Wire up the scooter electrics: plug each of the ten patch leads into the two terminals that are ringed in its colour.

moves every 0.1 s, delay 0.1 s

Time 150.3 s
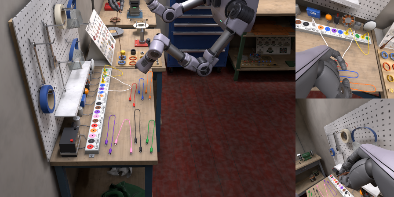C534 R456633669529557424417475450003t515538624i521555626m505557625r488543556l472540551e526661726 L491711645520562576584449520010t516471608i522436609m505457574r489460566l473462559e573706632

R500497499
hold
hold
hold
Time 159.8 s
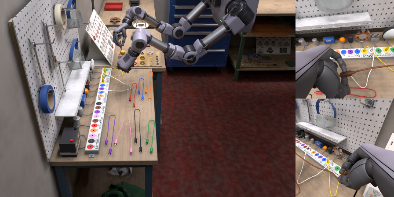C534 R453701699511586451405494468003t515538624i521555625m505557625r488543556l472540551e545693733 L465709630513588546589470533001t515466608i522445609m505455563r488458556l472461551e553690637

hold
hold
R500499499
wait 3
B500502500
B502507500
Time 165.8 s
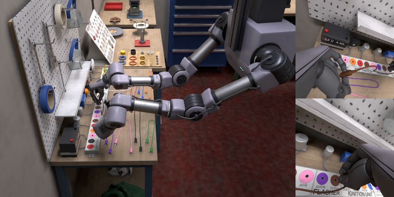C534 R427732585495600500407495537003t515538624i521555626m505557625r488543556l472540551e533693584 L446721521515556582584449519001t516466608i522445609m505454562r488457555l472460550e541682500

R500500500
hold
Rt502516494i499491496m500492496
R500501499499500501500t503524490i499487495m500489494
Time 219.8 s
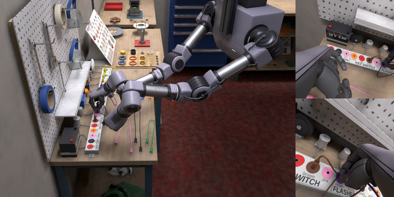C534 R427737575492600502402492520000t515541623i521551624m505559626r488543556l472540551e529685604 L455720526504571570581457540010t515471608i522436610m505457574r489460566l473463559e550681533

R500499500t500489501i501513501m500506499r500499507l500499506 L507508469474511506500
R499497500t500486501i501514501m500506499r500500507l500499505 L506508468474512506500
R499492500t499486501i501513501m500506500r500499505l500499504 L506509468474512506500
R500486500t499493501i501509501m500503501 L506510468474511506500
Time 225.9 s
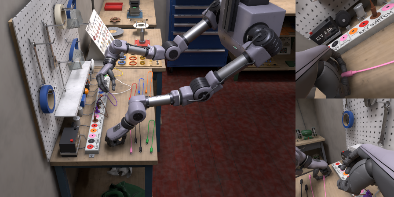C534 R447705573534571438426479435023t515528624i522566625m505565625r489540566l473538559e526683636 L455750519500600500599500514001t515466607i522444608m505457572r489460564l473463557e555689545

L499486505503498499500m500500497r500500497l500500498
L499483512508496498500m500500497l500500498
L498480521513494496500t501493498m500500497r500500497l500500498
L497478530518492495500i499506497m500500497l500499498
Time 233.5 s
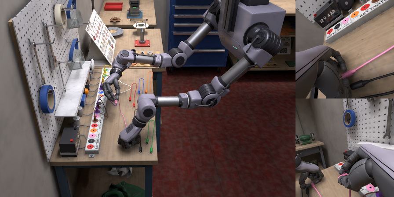C534 R453714566529566430423472442003t515536624i521554625m505555626r488543556l472540551e535693633 L473750517513599500595487528009t515471608i522437609m505456574r489460566l473462559e566700549

hold
Li500504501
Lt500497500i500504501
Li499504501
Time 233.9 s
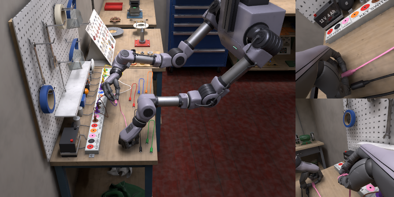C534 R453714566529566430424472442003t515536624i521554625m505555626r488543556l472540551e535693633 L473750517513599500595487528002t515466608i522442609m505456574r489460566l473462559e566700549

Lt500501500i500500499
L502502501t501499498i500502498m500500499r500500499l500500499
L502501501t501496497i500504497m500500497r500500497l500500497
L501496501t501494497
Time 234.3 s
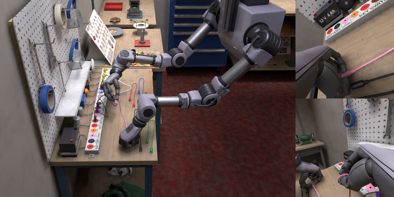C534 R453714566529566430423472442003t515536624i521554625m505555626r488543556l472540551e535693633 L473751517514599500595487528002t515467608i522443608m505456573r489460565l473462559e566700549

L500491501t501494498i500505499m500500497r500500497
L499487500t501494498m500500497r500500497l500500498
L499485500i499506498m500500497l500500498
L500487500t501494498m500500497r500500497l500500498
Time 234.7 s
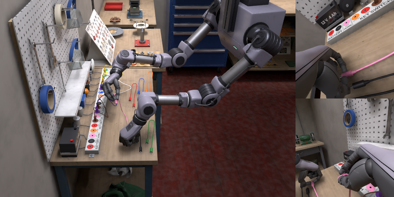C534 R453714566529566430423472442003t515536624i521554625m505555626r488543556l472540551e535693633 L473746517514599500595487528000t515465607i522444609m505456569r489460561l473462555e566700549

L500491500i499507497m500500497r500499497l500500498
L500496500
L500498500m500500497r500499498l500499498
hold
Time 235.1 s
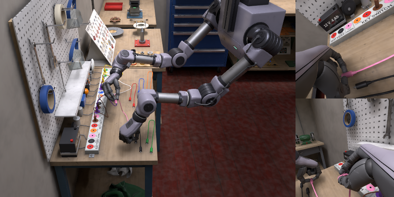C534 R453714566529566430423472442003t515536624i521554625m505555626r488543556l472540551e535693633 L473744517514599500595487528000t515465608i522445610m505456566r488459558l473462554e565700549

Li500506496m500499497r500499498l500499498
hold
R500499501 L500498500501499500500
R498493509505503500500 L499485499505497500500r500499499l500499499
R497486518510506499500 L498469497510494500500
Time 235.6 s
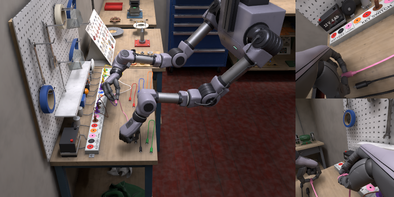C534 R453714566529566431423472442003t515536624i521554625m505555626r488543556l472540551e536693634 L473743517514599502595486529000t515465608i522445610m505455563r488458556l473461551e565699549

R495478527515510499500t501515495m500491496 L497453495516490500500
R494476532517511499500t502517494i499491496m500490495 L497446494520487500500
R495477532517512499500t502519493m500489495 L497444494521487500500
R495480529516511498500t502520493i499490496 L497448494521488500500
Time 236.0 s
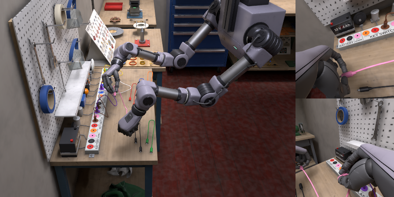C534 R451707577522577440417483448003t515536624i521553625m505555626r488543556l472540551e537695633 L472727516512597522591480537000t515465608i522445610m505455563r488457555l472460551e561696543

R497485522512509498500 L497460496516490500500
R498490515508506499500m500488494 L498474497511493499500
R499496508 L500488500506497499500
Rt501514495i499493497m500490495
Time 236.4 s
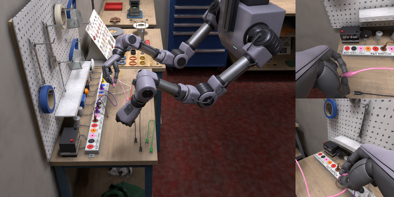C534 R449701586517586451410493457003t515537624i521553625m505556626r488543556l472540551e537694632 L471710516507589545585471544000t514465608i522445610m505455563r488457555l472460551e557690535

R500500500
hold
hold
hold
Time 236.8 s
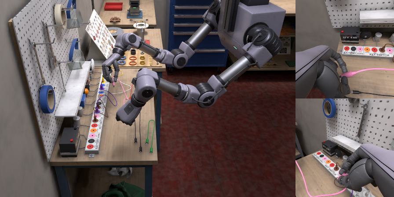C534 R449701587516586452410494457003t515536624i521553625m505555626r488543556l472540551e536693632 L471709516508588547584469544000t514465608i522445610m505455563r488457555l472460551e557690534

R500500499 L499500499
Lt502494498i499507495l500499500
hold
hold
B500501500
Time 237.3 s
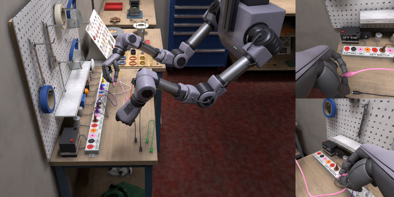C534 R449701587516586452410494457003t515536624i521553625m505555626r488543556l472540551e536693631 L471709515508588547584469544000t515465608i522445609m505455563r488457555l472460551e557690534

B502506499
B504515498
L500500498 B507526497
B510537496
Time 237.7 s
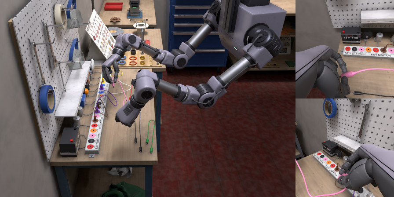C534 R449701584516586452410494458003t515536624i521553625m505555626r488543556l472540551e536693629 L471709513508588547585469544000t515465608i522445609m505455563r488457555l472459551e557690532

B513546494
B516554493
B518562492
B519565492
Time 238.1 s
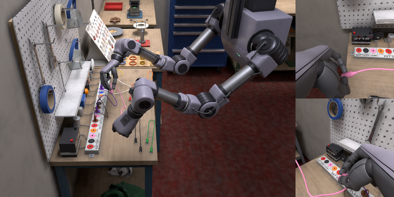C534 R448701563515586452409494459003t515536624i521553625m505555626r488543556l472540551e536693606 L468709491509588547585469542000t515465608i522445609m505455563r488457555l472459551e555690507

B519567492
B519567491
B519566491
B518562492
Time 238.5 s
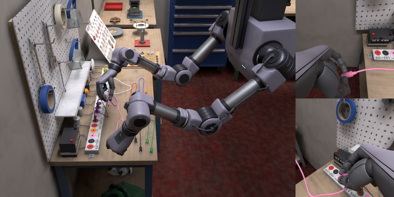C534 R446701542514586452408494462003t515536624i521553625m505555626r488543556l472540551e536693585 L465709469510588546586469540000t515465608i522445609m505455563r488457555l472459551e552690487

B516557493
B514550494
B511540495
B509531496
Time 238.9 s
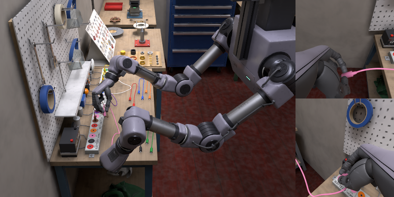C534 R444701521513586451407494463003t515536624i521553625m505555626r488543556l472540551e534693562 L462709448511588546587469539000t515465608i522445609m505455563r488457555l472459551e549690464

B506520497
B503510499
hold
hold
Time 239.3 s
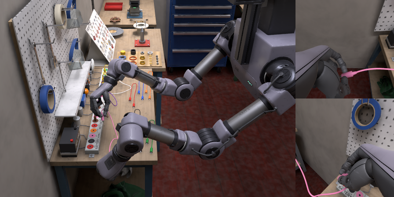C534 R443701514513586451407494464003t515536624i521553625m505555626r488543556l472540551e534693553 L460709441511588546587469538000t515465608i522445609m505455563r488457555l472459551e547690454

hold
hold
hold
hold
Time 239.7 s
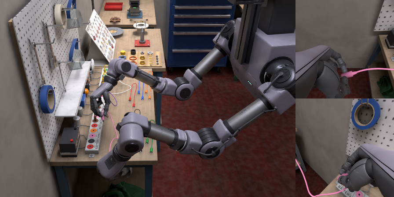C534 R444701515513586451407494464003t515536624i521553625m505555626r488543556l472540551e534693553 L460709442511588546587469538000t515465608i522445609m505455563r488457555l472459551e548690454

R495504513504506499500 L495503515504500500500t503495499
R490509526508512499500 L489507532509500499500
R486514539511518499500 L483511548514500498500
R485517546514521499500 L481513555516499498500
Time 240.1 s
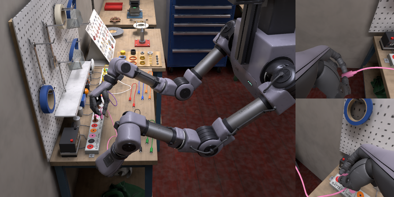C534 R441703522509590456403497474003t515536624i521553625m505555626r488543556l472540551e534694554 L458711451512584553587465535001t516466609i522445609m505455563r488457555l472459551e547689457

R484519549515522499500t502516494i499492497 L481515559517499498500
R484520552516523499500t502518493i499491496m500489494 L482517562518499498500
R484519553516523499500t502520492i499490496m500488494 L483516558517499498500
R484520552517523500500 L485516553515499498500t501493497
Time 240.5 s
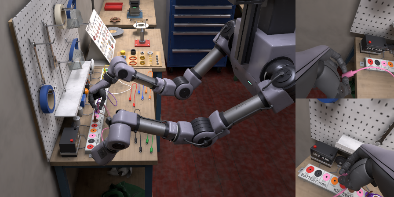C534 R434711543500597474400501505003t515537624i521553625m505555626r488543556l472540551e534695557 L450716476514568572585455526001t516466609i522445609m505455563r488457555l472459551e544686465

R485520548516521501500 L489512540511499498500
R488522542514518501500 L493508527508499499500
R491524530510513501500 L497504513
R494526518507508501500
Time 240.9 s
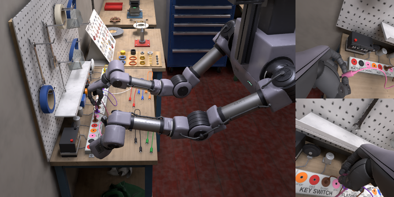C534 R429720563495600495405497532002t515537624i521553625m505556626r488543556l472540551e533694560 L446720491515556581584449520001t515466609i522445609m505455563r488457555l472459551e541682471

R496526509
R498524503501502500500t501513496i499493498m500490496
R499518500
R500512499
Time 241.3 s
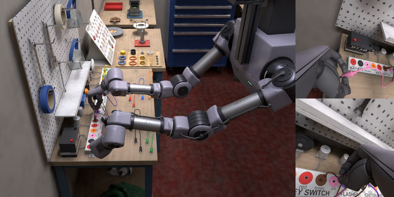C534 R427730566495600499407496537003t515537624i521553626m505556627r488543556l472540551e533695561 L446720492515556582584449520001t515466609i522445609m505455563r488457555l472459551e541683471

R500506499t501515495i499492497m500490495
R500502500
hold
hold
hold
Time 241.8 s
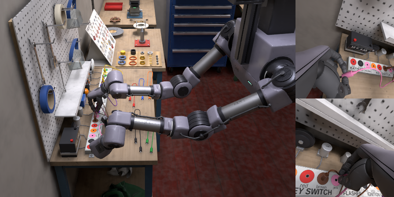C534 R427732566495600499407495537003t515536624i521553625m505555627r488543556l472540551e533695561 L446721492515556581584449520001t515466609i522445609m505455563r488457555l472459551e541683471

hold
R500500501
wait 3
R499501499
R498502498501500499500
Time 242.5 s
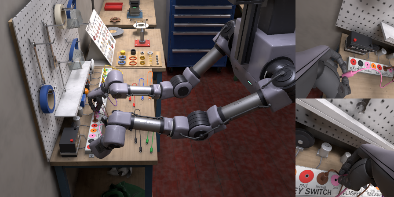C534 R427732566495600499407495537003t515536624i521553625m505555627r488543556l472540551e533695562 L446721491515556581584449520001t515466609i522445609m505455563r488457555l472459551e541683471

R498502498
R498503498501500499500
R499506499
R501508499
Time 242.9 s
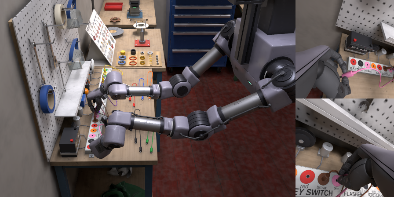C534 R426733566496600500407496537003t515536624i521553625m505555627r488543556l472540551e532694561 L446721492515556581584449520001t515466609i522445609m505455563r488457555l472459551e541683471

R502507500
R502505500t502516495m500490495
Rt502518494i499491497m500489495
Rt502520493i499490496m500488494
Rt502521492
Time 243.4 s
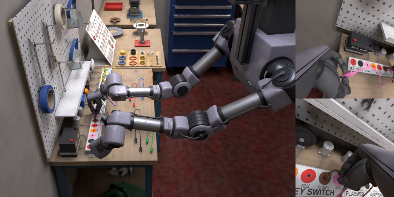C534 R426735565496600501407496537003t515536624i521552625m505555626r488543556l472540551e532694561 L446720492515556581584449520001t515466609i522445609m505455563r488457555l472459551e541683471

Rm500487494
Rt503525490i499489495m500486493
R502504500t505534483i499483492m500481489
R503505500t505536482i499483491m500480488
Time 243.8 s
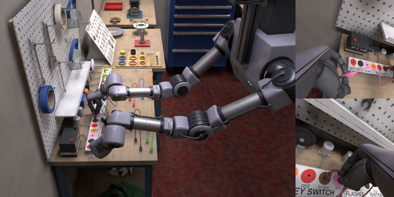C534 R426735565496600501407496537002t515536624i521551625m505555626r488543556l472540551e532694561 L446720492515556581584449520001t515466609i522445609m505455563r488457555l472459551e541683471

R504507500
R505510499
R506512499 L501500500
R507514499
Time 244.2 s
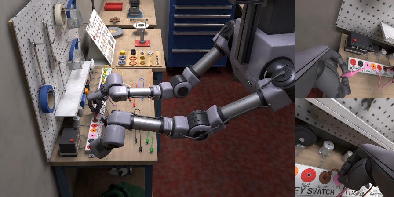C534 R427735565495600501407495537000t515537624i521550624m505555626r488543556l472540551e533695561 L446720492515556581584449520001t515466609i522445609m505455563r488457555l472459551e541683471

R508516499
R508518498
R508518498
hold
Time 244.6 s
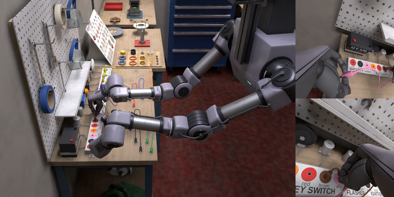C534 R427736566494600501407494537000t515538624i521549624m505555626r488543556l472540551e534696561 L446720492514556581584449520001t515466609i522445609m505455563r488457555l472459551e541683471

hold
R506510499
R504506500i499485493
R501502500t503524489i499492496m500485492r500499502l500499502
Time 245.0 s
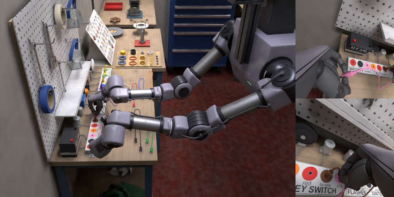C534 R427737565494600501407494537000t515539624i521550624m505557626r488543556l472540551e534696561 L446720492514556581584449520001t515466609i522445609m505455563r488457555l472459551e541683471

R500499500t501505497i501505500m500498497r500499505l501498505
R499498500t500491501i501515501m500508499r500500507l500499506
R499497500t500489501i501516501m500508499r500500507l500500506
R499490500t500488501i501515501m500508499r500499505l500499505
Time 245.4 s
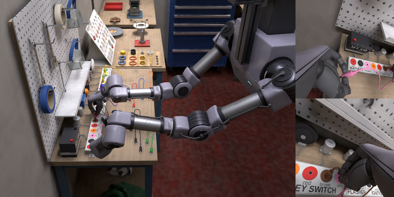C534 R427737565496600501407496537004t515538623i521554624m505560626r488542560l473538555e533695561 L446720492515556581584449520001t515466609i522445609m505455563r488457555l472459551e541683471

R500485500t500494501i501506501m500504500r500498504
R501479498499498500500t500498500i500500501m500501500
R502476493497496500500t500501500i500498500
R504475483493491500500m500499500
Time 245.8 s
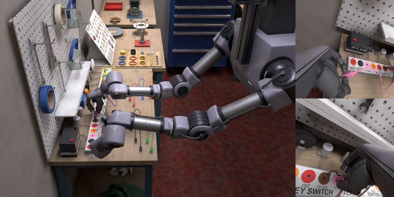C534 R427729565496600500407496535024t515527625i522567626m505566625r489540566l473538560e532694560 L446720492515556581584449520001t515466609i522445609m505455563r488457555l472459551e541683471

R506477472490486500500 Lt500493498
R509479462486481500500
R511481455483477501500
R511483451481475501500
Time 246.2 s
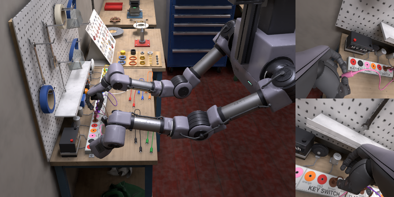C534 R429721554497599486402499519023t515528624i522566625m505566625r489540566l473538560e533695560 L446720492515556581584449520001t514466609i522445609m505455563r488457555l472459551e541683471

R511484451480475501500
R510484451480475501500
R510485450480474501500
R509486450480474501500
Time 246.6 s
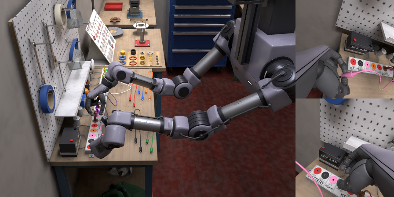C534 R434714533504592461401498484023t515528624i522566625m505566625r489540566l473538560e533695560 L446720492515556581584449520000t514465609i522445609m505455563r488457555l472459551e541683471

R509487450480475501500
R508488453481476501500
R508490456483478501500
R505493467487484500500
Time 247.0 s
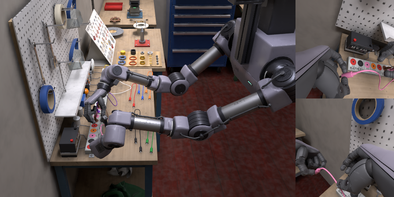C534 R438708512520579442413487452022t515528624i522566625m505566625r489540566l473538560e528689560 L446720492515556581584449520000t514465609i522445609m505455563r488457555l472459551e541683471

R503496478491490500500
R502498489495495500500
hold
Lt503494498
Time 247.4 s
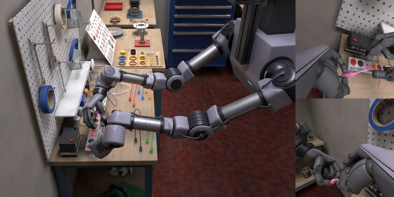C534 R440705501530571436423479440022t515528624i522566625m505566625r489540566l473538560e524683558 L446720492515556581584449520000t514465609i522445609m505455563r488457555l472459551e541683471

hold
R500501499
R505506495500503503500
R510511491500505505500
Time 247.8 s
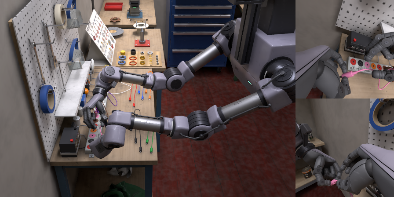C534 R440706501530571436423479440022t515528624i522566625m505566625r489540566l473538560e525685558 L446720492515556581584449520001t515466609i522445609m505455563r488457555l472459551e541683471

R514515488499505505500
R511515488499504505500
R507513489500503503500
R504511491t500501500i500498500m500499500
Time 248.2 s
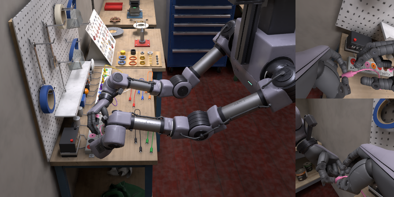C534 R444711497521572434421473445022t515528624i522566625m505566625r489540566l473538560e532692555 L446720492515556581584449520001t515466609i522445609m505455563r488457555l472459551e541683471

R502508493500500500500t500505500i500495500m500495500
R501506496
R501503498t500504500i500495500m500495500
Rt500504500i500495500m500495500
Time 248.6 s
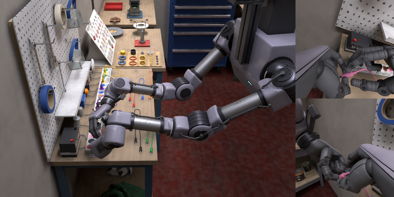C534 R445714494520573434420473446015t515532624i522562625m505562625r489540566l473538560e534693553 L446720492515556581584449520001t515466609i522445609m505455563r488457555l472459551e541683471

Rt500504500i500495500m500495500
Rt499504500i500495500m500495500
Rt499505500i499495500m500499500
Rt499500500
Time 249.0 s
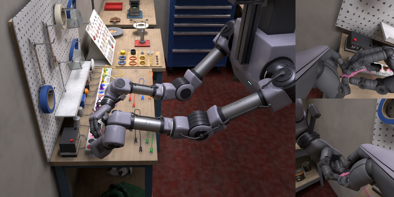C534 R446715494520573434420472446007t515535625i521557626m505558626r489540566l473538560e534693553 L446721492515556581584449520001t515466609i522445609m505455563r488457555l472459551e541683471

Rt501509497i500495498m500495498r500500499l500500499
Rt502516494i499491496m500490496r500500497l500500497
hold
Rr500500497
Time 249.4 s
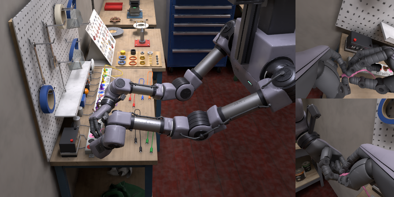C534 R446715494520573434420473446003t515537624i521554625m505557625r489540564l473538558e534693553 L446720492515556581584449520001t515466609i522445609m505455563r488457555l472459551e541683471

Rr500500497l500500498
Rl500500498 Li499506496
Rr500500497l500500498 L500500500t501498499i500503498
Rr500500497l500500498 Lt500501500i500499500
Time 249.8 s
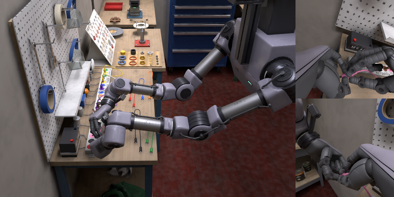C534 R446715494520573434420473446003t515537624i521554625m505557625r489540561l473538556e534693553 L446720492515556581584449520001t515466609i522445609m505455563r488457555l472459551e541683471

L500501499
Rr500501497l500501498 L500501498t500501500i500499500
L500501494t500501500i500499500
L500499489t500502500i500497500
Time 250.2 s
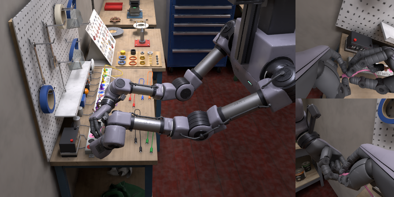C534 R446715494520573434420473446003t515537624i521554625m505557626r488541558l473538553e534693553 L446721491515556582584449520003t515467609i522444609m505455563r488457555l472459551e541683471

Rr500501499l500501498 L500497483t501506500i501493500m500501502r500501502l500501502
R499499500 L499496481t501504499m500501506r500501505l501502505
R492498504504503497500 L499497484m500502507r500501505l501503505
R483496509508508494500r500501499l500501499 L500498487m500501507r500501505l500502506
